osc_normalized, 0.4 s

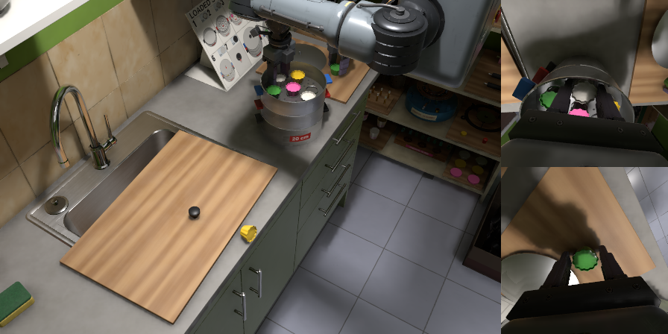R 368 -347 40, 1 0 -100, -88 47 -1, 53. L 442 -41 165, 0 0 -100, -25 -97 0, 44. Base. Camera -164 1062 1138, 36 -56 -74, -85 -53 -1

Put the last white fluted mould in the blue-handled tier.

[0.002, 0.000, -0.011, 0.000, 0.000, 0.000, 0.72, -0.002, 0.000, -0.019, 0.000, 0.000, 0.000, -0.26, 0.000, 0.000, 0.000]
